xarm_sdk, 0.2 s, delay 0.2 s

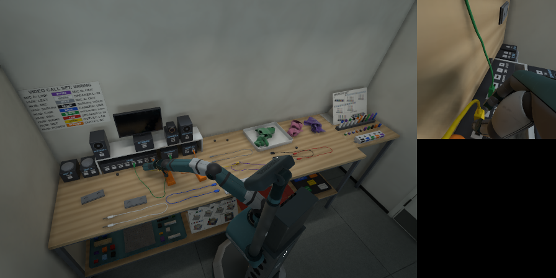R 837 329 48, 78 -24 -58, 33 94 5, 3, tips 16 34 124, 16 58 126, 6 45 62. Base. Camera -285 706 1282, 58 -48 -66, -62 -78 3
arm.set_servo_cartesian([837.0, 328.8, 48.5, 175.3, 54.3, 156.9])
arm.set_gripper_position(27)
arm.move_thumb(15.6, 33.5, 124.5)
arm.move_index(16.5, 58.4, 126.0)
arm.move_middle(6.1, 44.8, 62.2)
base.move(0.0, 0.0, 0.0)

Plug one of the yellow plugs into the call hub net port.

arm.set_servo_cartesian([842.0, 328.1, 46.3, 175.3, 54.3, 156.8])
arm.set_gripper_position(0)
arm.move_thumb(16.6, 42.7, 121.4)
arm.move_index(16.5, 50.1, 122.9)
arm.move_middle(6.1, 44.8, 62.1)
